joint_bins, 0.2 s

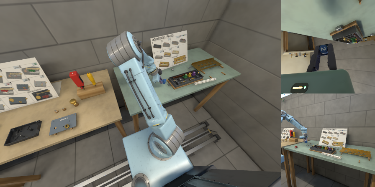R joints -24 39 -50 114 -29 55 97, 445 -195 95, -33 -55 -77, 85 -52 1, 19. Torso joints 475. Base. Camera 9 157 615, 57 -23 -79, -38 -93 0

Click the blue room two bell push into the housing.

128 128 128 128 128 128 128 37 128 128 109 128
